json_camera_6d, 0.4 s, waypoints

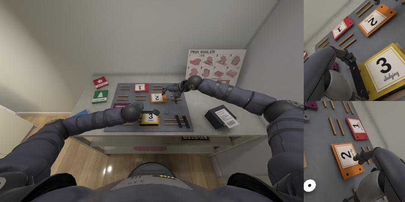R 120 -22 684, -1 61 79, -71 -57 42, 95, tips 15 -8 124, 24 102 125, 6 102 125, -10 40 66, -21 40 59. L -68 84 621, 0 61 79, 1 79 -61, 87, tips 15 4 124, 24 -97 125, 6 -98 125, -10 -41 60, -21 -40 54. Base. Head 0 52. Camera 616, 0 -61 -79
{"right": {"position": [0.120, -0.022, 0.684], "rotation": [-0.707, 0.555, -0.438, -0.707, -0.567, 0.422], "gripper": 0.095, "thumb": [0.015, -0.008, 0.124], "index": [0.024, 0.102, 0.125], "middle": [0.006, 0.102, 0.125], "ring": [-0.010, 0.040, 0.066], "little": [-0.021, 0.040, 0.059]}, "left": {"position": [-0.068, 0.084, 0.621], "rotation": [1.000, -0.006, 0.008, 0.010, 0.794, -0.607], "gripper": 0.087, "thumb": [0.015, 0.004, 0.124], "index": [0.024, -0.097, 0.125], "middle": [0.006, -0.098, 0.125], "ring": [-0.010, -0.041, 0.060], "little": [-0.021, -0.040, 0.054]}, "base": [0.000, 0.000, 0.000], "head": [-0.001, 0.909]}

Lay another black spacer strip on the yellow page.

{"right": {"position": [0.120, -0.022, 0.684], "rotation": [-0.707, 0.555, -0.438, -0.707, -0.567, 0.422], "gripper": 0.095, "thumb": [0.015, -0.008, 0.124], "index": [0.024, 0.102, 0.125], "middle": [0.006, 0.102, 0.125], "ring": [-0.010, 0.040, 0.065], "little": [-0.021, 0.039, 0.058]}, "left": {"position": [-0.068, 0.090, 0.629], "rotation": [1.000, -0.006, 0.009, 0.010, 0.795, -0.607], "gripper": 0.072, "thumb": [0.015, -0.002, 0.125], "index": [0.024, -0.094, 0.126], "middle": [0.006, -0.095, 0.125], "ring": [-0.011, -0.041, 0.059], "little": [-0.021, -0.040, 0.054]}, "base": [0.000, 0.000, 0.000], "head": [-0.001, 0.907]}
